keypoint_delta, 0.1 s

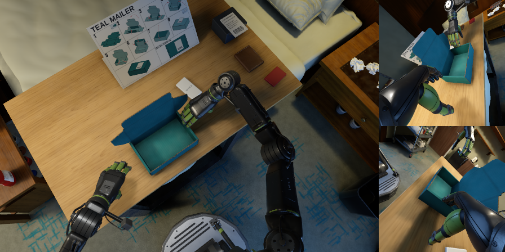R 44 1048 372, -11 99 1, -82 -8 -56, 96, tips 15 -10 124, 21 104 125, 4 106 125, -13 105 122, -28 103 103. L -222 959 106, 3 99 17, -28 17 -95, 80, tips 15 1 125, 21 -94 125, 4 -94 125, -13 -94 122, -27 -93 108. Base. Camera 1125, 0 95 30, 100 -1 0

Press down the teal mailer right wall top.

R496507498506496499512505505t501500500i500499500m499497502r500500500l500501499 L500500501498501495501499503t500500500i500500500m500500500r500500500l499498499 B500500500
